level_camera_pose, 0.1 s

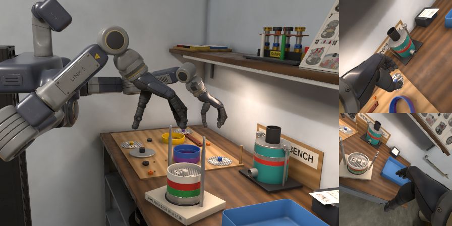R -25 234 846, 0 100 0, 97 0 25, 96, tips 15 -12 123, 21 106 124, 4 106 125, -13 107 122, -28 104 102. L 182 373 1346, 0 100 0, -100 0 1, 39, tips 15 -19 124, 21 -73 125, 4 -73 125, -12 -74 122, -28 -76 109. Base. Camera 589, 0 24 97, 100 -2 0
R494559462500600500597500525096t500500500i500500500m500500500r500500500l500500500 L545593586500600500400500501039t500500500i500500500m500500500r500500500l500500500 B500500500

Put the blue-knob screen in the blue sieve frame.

R494558462 L550599597500600501400500496037t500499500i500499500m500501500
